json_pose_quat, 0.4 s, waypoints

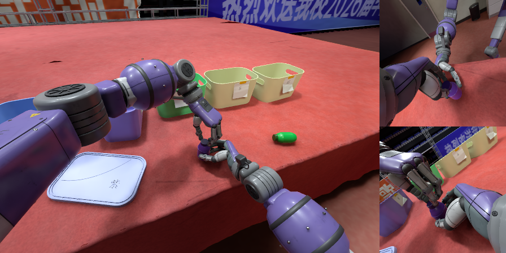R 589 64 42, 16 91 -39, 99 -17 1, 37, tips 14 19 124, 21 71 125, 5 72 125, -12 66 121. L 593 67 93, 1 0 -100, 32 95 0, 17, tips 15 -30 124, 24 -65 126, 6 -59 123, -10 -43 56. Camera 183 20 477, 76 19 -63, 24 -97 0
{"right": {"position": [0.589, 0.064, 0.042], "rotation": [0.354, -0.636, -0.538, -0.425], "gripper": 0.037, "thumb": [0.014, 0.019, 0.124], "index": [0.021, 0.071, 0.125], "middle": [0.005, 0.072, 0.125], "ring": [-0.012, 0.066, 0.121]}, "left": {"position": [0.593, 0.067, 0.093], "rotation": [0.003, 0.163, 0.987, -0.002], "gripper": 0.017, "thumb": [0.015, -0.030, 0.124], "index": [0.024, -0.065, 0.126], "middle": [0.006, -0.059, 0.123], "ring": [-0.010, -0.043, 0.056]}}

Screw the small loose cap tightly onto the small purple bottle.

{"right": {"position": [0.590, 0.064, 0.038], "rotation": [0.353, -0.639, -0.538, -0.421], "gripper": 0.022, "thumb": [0.015, 0.058, 0.110], "index": [0.020, 0.049, 0.118], "middle": [0.005, 0.060, 0.122], "ring": [-0.012, 0.061, 0.120]}, "left": {"position": [0.592, 0.067, 0.091], "rotation": [0.001, 0.244, 0.970, 0.001], "gripper": 0.002, "thumb": [0.020, -0.051, 0.117], "index": [0.021, -0.046, 0.119], "middle": [0.006, -0.055, 0.122]}}
